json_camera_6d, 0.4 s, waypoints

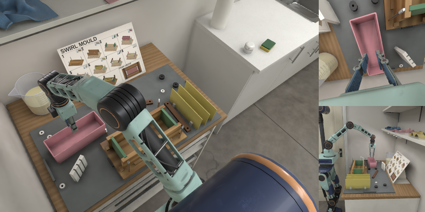R -379 84 1009, -7 57 81, 68 63 -38, 30. Base. Camera 1052, 8 -57 -82
{"arm": {"position": [-0.379, 0.084, 1.009], "rotation": [0.733, -0.522, 0.436, 0.676, 0.630, -0.382], "gripper": 0.030}, "base": [0.000, 0.000, 0.000]}

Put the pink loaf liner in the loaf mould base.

{"arm": {"position": [-0.383, 0.112, 1.051], "rotation": [0.743, -0.515, 0.427, 0.665, 0.640, -0.385], "gripper": 0.030}, "base": [0.000, 0.000, 0.000]}
